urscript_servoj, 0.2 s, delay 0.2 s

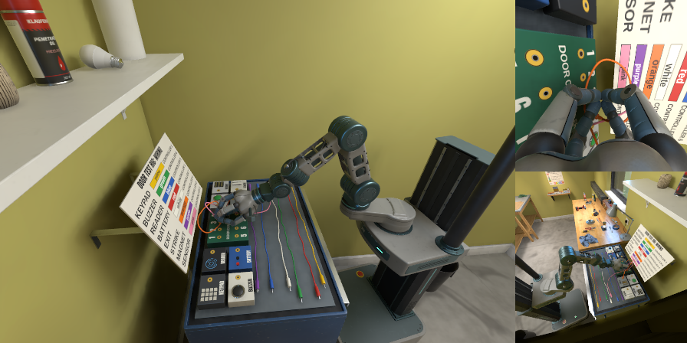R joints 23 -23 16 120 8 -17 52, 768 -112 1038, 86 -13 -49, 23 -75 62, 6, tips 0 -12 156, 13 0 156, 0 12 157, -13 0 157. Torso joints 594. Base. Camera 771 561 1676, -19 -81 -55, -97 23 -1
servoj([0.4093, -0.4067, 0.2818, 2.1009, 0.1390, -0.2971, 0.9007])
rq_move(246)
set_thumb([0.000, -0.012, 0.156])
set_index([0.013, 0.000, 0.156])
set_middle([0.000, 0.012, 0.157])
set_ring([-0.013, 0.000, 0.157])
set_torso([0.594])
set_base([0.000, 0.000, 0.0000])

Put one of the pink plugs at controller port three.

servoj([0.4082, -0.4029, 0.2915, 2.0831, 0.1356, -0.2898, 0.8976])
rq_move(255)
set_thumb([0.000, 0.015, 0.137])
set_index([-0.025, 0.000, 0.125])
set_middle([0.000, -0.028, 0.124])
set_ring([0.027, 0.000, 0.124])
